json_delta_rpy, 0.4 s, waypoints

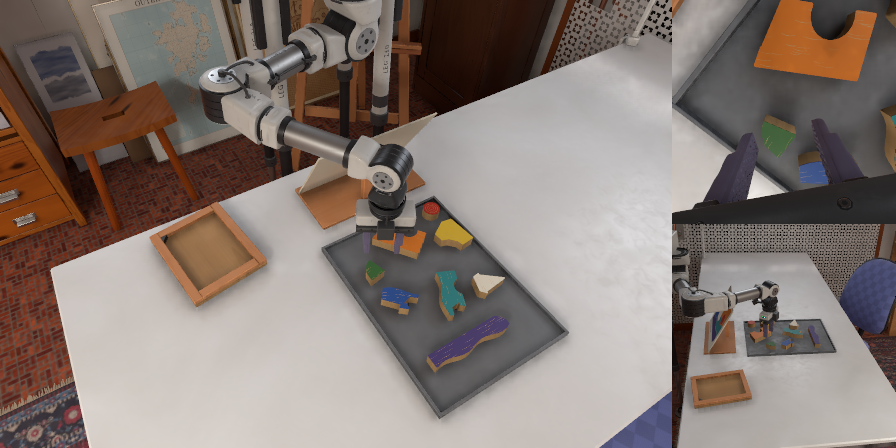R 680 -113 80, -1 1 -100, 41 91 0, 51. Base. Camera 1191 -417 852, -60 24 -77, 38 93 -1

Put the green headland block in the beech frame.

{"arm": {"position": {"x": 9.2, "y": -14.5, "z": -12.0}, "rotation": {"roll": -0.5, "pitch": 0.0, "yaw": -1.6}}, "base": {"forward": 0.4, "left": 0.4, "turn_left": 0.0}}
